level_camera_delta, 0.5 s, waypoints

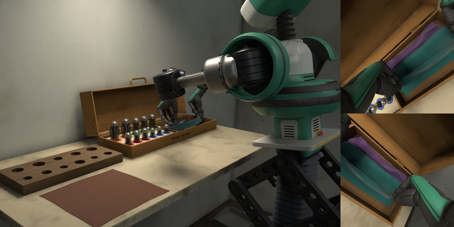R 156 359 1638, 31 92 -23, -75 38 53, 0, tips 13 41 126, 19 53 126, 3 51 126, -13 47 121, -28 49 109. L 24 360 1468, 28 92 -26, 68 -38 -62, 0, tips 13 -39 124, 20 -46 124, 4 -50 125, -13 -46 122, -28 -49 110. Base. Camera 1209, 0 21 98, 100 -2 0

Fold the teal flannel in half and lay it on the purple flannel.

R502509498497500497500t504523491i500484494m502492497r500500500l500500500 L503511498497500497501t504481493i499505497m501505497r500500500l500500500
